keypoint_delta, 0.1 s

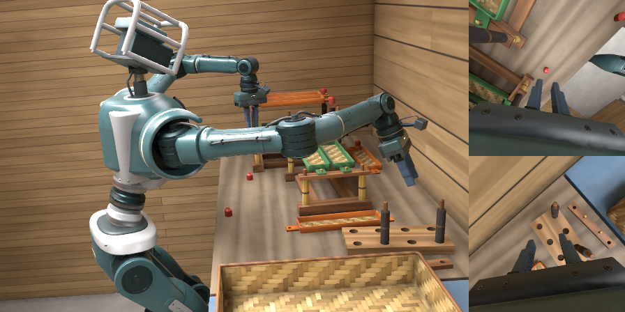R 432 494 1201, 36 91 -19, -46 0 -89, 46. L 30 449 1712, 0 100 0, -90 0 -43, 18. Base. Camera 1478, -2 31 95, 100 8 0

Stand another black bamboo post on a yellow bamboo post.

R528511465516491493516491493 L500500500 B500500500
